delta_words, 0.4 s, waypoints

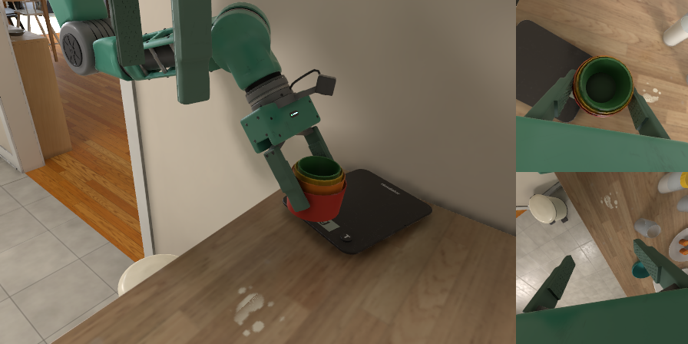R -78 84 305, 1 100 0, 62 0 -79, 104. L 101 291 445, 49 77 -40, -63 -1 -78, 81. Camera 1295, 3 51 86, 100 -5 0

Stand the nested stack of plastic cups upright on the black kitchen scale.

R right 0 L right 74 down 13 away 61 ccw 9 close 6
